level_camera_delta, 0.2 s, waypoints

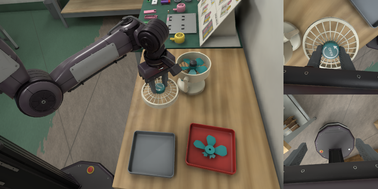R -242 502 -76, 0 100 0, -62 0 -78, 110. L -7 499 416, 1 100 -1, -86 1 -51, 37. Base. Camera 1436, -11 79 61, 99 14 0

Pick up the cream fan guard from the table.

R500500500 L522455518501499501491 B500500500
